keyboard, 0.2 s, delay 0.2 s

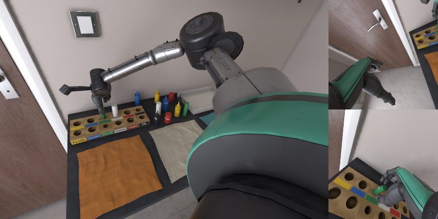R -248 436 511, -3 100 3, -43 -4 90, 39, tips 15 20 124, 23 74 125, 7 74 125, -10 40 66, -21 39 60. L -358 330 128, 0 100 0, 77 0 -64, 96, tips 15 12 123, 21 -106 124, 4 -106 125, -13 -107 122, -28 -104 102. Base. Head -50 35. Camera 522, 5 63 77, 100 -8 0

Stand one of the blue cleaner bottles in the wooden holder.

R> d13 r28
